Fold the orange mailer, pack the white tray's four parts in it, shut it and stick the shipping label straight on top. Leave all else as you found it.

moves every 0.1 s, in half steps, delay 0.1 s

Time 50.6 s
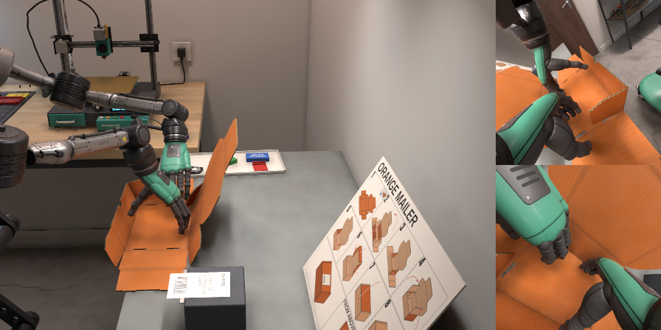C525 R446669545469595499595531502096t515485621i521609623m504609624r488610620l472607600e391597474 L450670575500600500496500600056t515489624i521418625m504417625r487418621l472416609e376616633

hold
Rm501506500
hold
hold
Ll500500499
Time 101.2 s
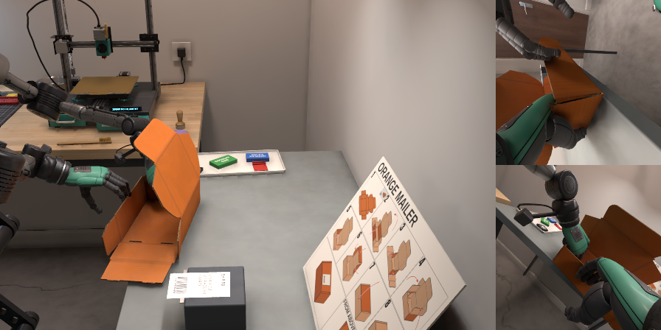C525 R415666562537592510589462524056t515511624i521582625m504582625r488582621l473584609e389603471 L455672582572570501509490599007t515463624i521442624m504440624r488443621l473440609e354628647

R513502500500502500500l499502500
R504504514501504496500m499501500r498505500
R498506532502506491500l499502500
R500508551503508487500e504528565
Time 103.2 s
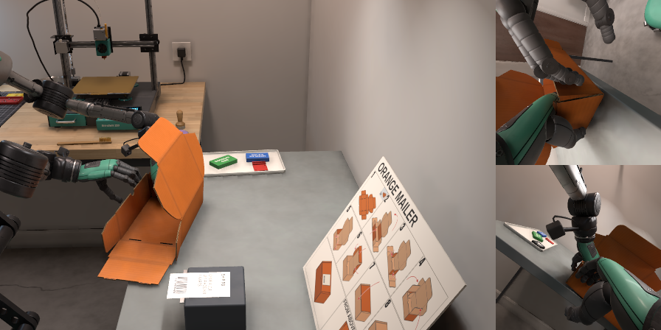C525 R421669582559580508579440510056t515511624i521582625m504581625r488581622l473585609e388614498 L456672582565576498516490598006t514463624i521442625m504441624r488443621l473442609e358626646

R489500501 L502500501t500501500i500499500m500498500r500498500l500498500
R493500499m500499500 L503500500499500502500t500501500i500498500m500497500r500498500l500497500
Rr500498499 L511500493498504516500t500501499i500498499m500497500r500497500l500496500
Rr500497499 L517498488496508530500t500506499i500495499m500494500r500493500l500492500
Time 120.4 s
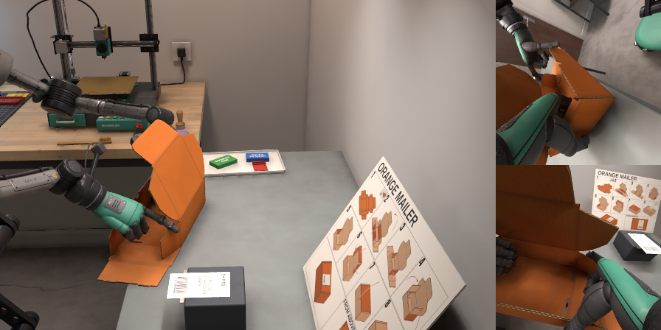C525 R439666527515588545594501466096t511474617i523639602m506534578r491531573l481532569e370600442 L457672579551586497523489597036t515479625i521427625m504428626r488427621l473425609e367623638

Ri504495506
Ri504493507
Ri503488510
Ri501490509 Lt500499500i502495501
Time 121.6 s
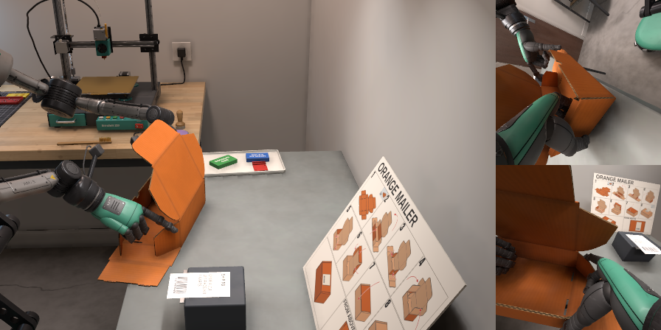C525 R439666527518588544594498465088t516479620i527632609m506534578r491531573l481532569e369601441 L457672579551586497524489597035t515479625i521428625m504428626r488428621l473425609e367623639

L503498505490498503500i500500499m500503500r500505500l500505500
Ri498504497 L503498505t501485497i500509498m500503498r500504500l500504500
Rt501505502i496509492 L502498504500500500500t502473492i499515497m500506497
Rt501506502i495510490 L500498503t502476493
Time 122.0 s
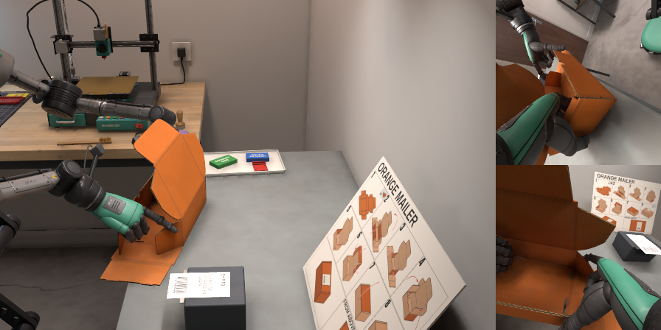C525 R439666527517588544594499465088t517481620i526635607m506534578r491531573l481532569e369601441 L458672580550587493522495597027t515474624i521431625m504433625r488434621l473432609e367623639

Rt502506503 L500498500t501487496i500507498m500502499
Rt502506503i500504496 L502500501t501491497i500506498m500501500
Rt502506502i502501499 L500500503t502488495i500508497
L500500503t501489496
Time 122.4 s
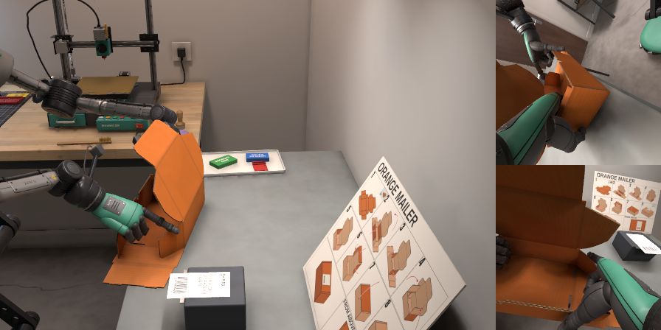C525 R439666527517588544594499465088t517485622i522643598m506534578r491531573l481532569e369601441 L458672580549587493523495597011t515463621i521437624m504437623r488435621l473433609e367623639

L499500504t501489496
Lt502486495i500510497m500502499
L500500503t502488495
L500500503t501492498m500504500r500502500l500502500
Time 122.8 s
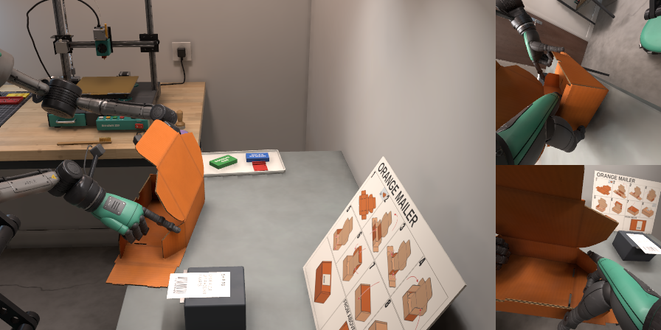C525 R439666527516588544594500465086t518488623i524644597m506534578r491531573l481532569e369601441 L458672581550587493523495597007t516461621i521438623m504438623r488435621l473433609e367623639

L501500506t501493498r500505500l500506500
Lt501489496i499513496m500504499
L501500506t502486495i499513496
Rt500503501i500500501 L501500506t502485494i499514495m500505498r500503500l500502500
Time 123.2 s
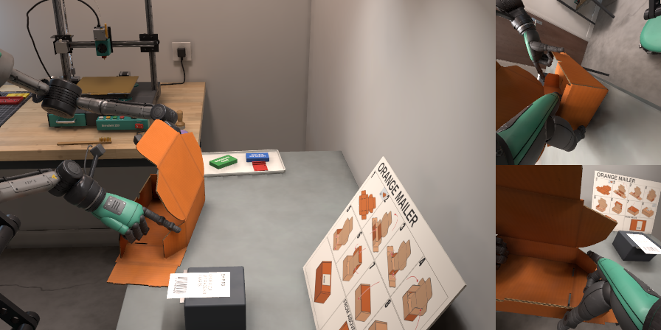C525 R439666527517588544594500465085t519489623i524644597m506534578r491531573l481532569e369601441 L459672582550587493523495597005t515461621i521440624m504440623r488440621l473438609e367623639

Rt501505501i500501499 Li499514495l500502500
Rt501504501 Li499515495m501506499r500502500l500502500
Rt501501501 Lm501506498
Rt500501500i500501498 Lt502484495i499515495r500502500l500502500
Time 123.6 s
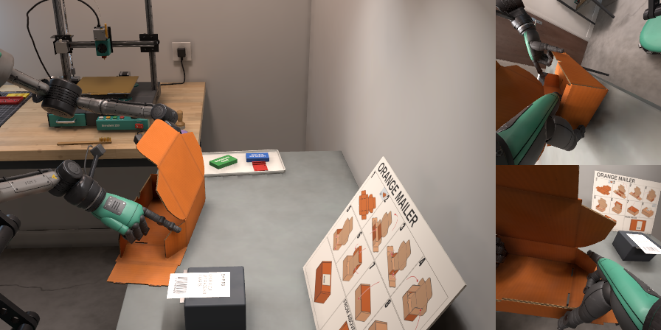C525 R439667527517588544594500465081t520493624i525645596m506534578r491531573l481532569e369601441 L459672583549587493523495597004t515460621i521441624m504442624r488442622l473440609e367623639

Ri500501498 Lt502483494m500506498r500502500
Rt501503501i500502497
Rt501505502 Lt502481493i499517494m500508497r500503500l500502500
Rt501505502 Lr500504498
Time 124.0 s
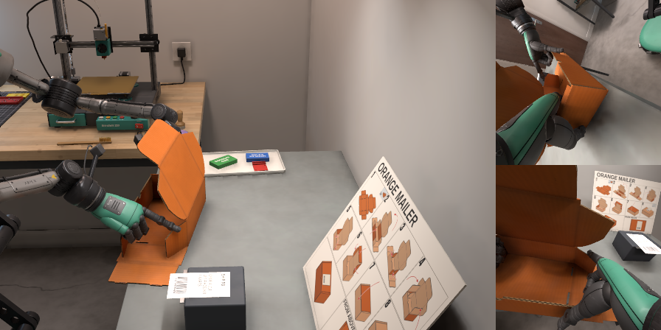C525 R439666527517588544594500465082t520492624i525645596m506534578r491531573l481532569e369601441 L459672583550587493523495597004t515460622i521441625m504442624r487443622l473442609e367623639

Rt502503501
hold
L500500500499500489500t502485494i500513495r501501500l500501500
L498502499497502475500t502488495i500512495m501506497
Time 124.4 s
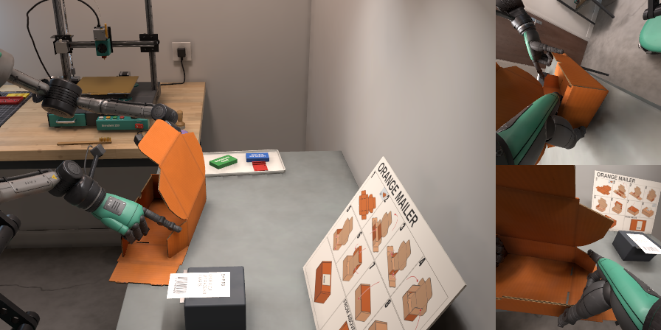C525 R439667527517588544594500465079t521496625i525646595m506534578r491531573l481532569e369601441 L459672583549587493523495597004t515461623i520442625m504443624r487445621l473444609e367623639

L497504500496502466500t501489497i500511496m500505498
L497502500494504462500t501490497i500510497e459518526
L499508502497502469500t501490497i500509497m500504498
L499520502499502479500t499488496r500501499
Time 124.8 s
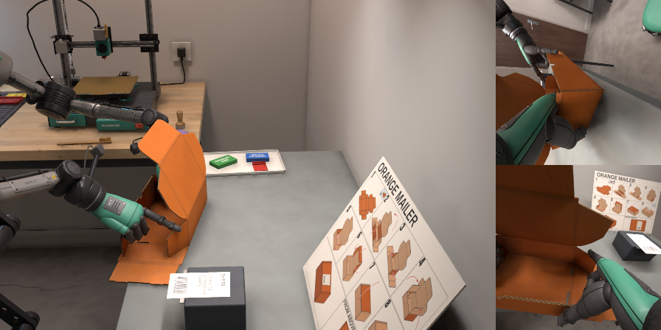C525 R439666527517588544594499465079t521496626i526646594m506534578r491531573l481532569e369601441 L459671582568573490522492597004t517463624i521443625m504445624r488445621l473445609e359627644

Ri499500500 L500532503t497486494r500501499
L500538503t499482493m500502500
Ri500501499 L501540506498504493500
Ri500502497 Lt499483494i499507497
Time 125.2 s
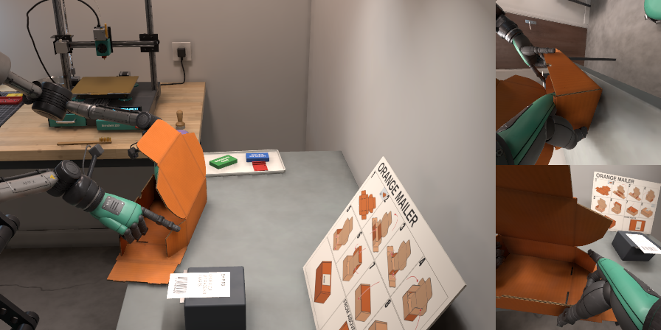C525 R438666526517588544594499465079t522495625i525646594m506534578r491531573l481532569e369601441 L459672582570571491521491597004t518464624i521444625m504445624r488446620l473445609e359627644

hold
Ri500501498 L499536504
hold
hold
hold
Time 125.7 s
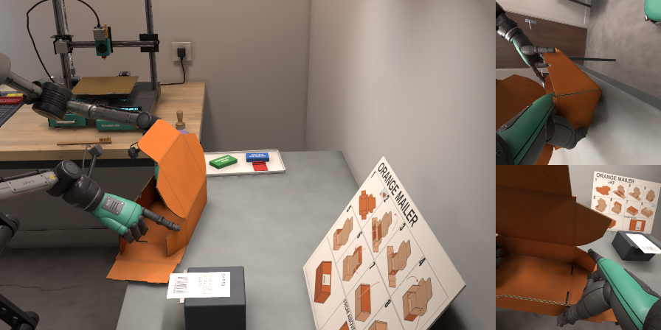C525 R438666526517588544594499465079t522496626i526647593m506534578r491531573l481532569e369601441 L459672582569572491521491597004t517463624i521443625m504445624r488446620l473445609e359627644

L499538504
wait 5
L499542504
L499546504
hold
hold
Ri499499501
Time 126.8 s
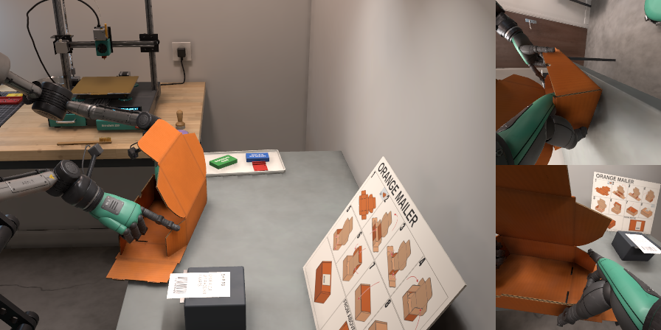C525 R438666526517588544594499465079t522496626i526647593m506534578r491531573l481532569e369601441 L459672582569572492521491597004t517463624i521444625m504445624r488446620l473445609e359627644

hold
Rt501501500
Rt501502501
Rt501500500
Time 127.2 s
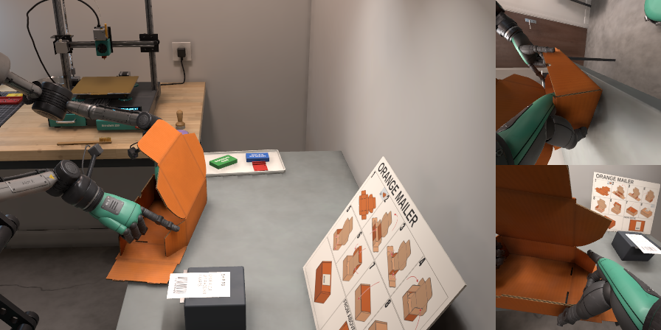C525 R438666526517588544594499465078t522496626i525645596m506534578r491531573l481532569e369601441 L459672582569572492520491597004t517463624i521444625m504445624r488446620l473445609e359627644

hold
Rt501501500i500502498
hold
L501548506
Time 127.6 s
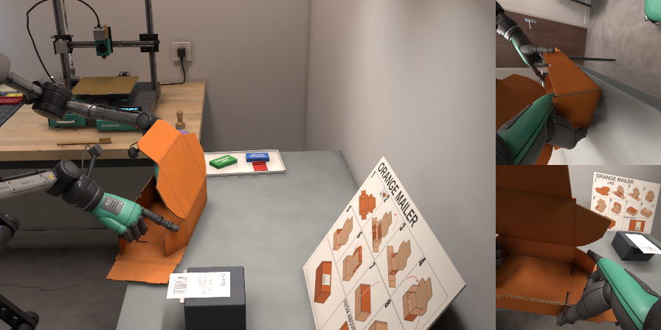C525 R438666526517588544594499465078t523497626i526646595m506534578r491531573l481532569e369601441 L459672582569572492521491597004t517463624i521444625m504445624r488446620l473445609e359627644

Ri500501498 L499550504
Ri500501498 L499552504
hold
hold
hold
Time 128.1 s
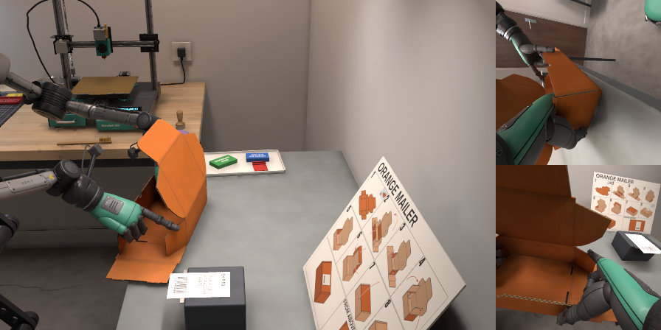C525 R438666526517588544594499465078t523497626i526646594m506534578r491531573l481532569e369601441 L459672582569572492520491598004t517463624i521444624m504445624r488446620l473445609e359627643

L507506503499500502500
hold
Ri500503496
L498506499
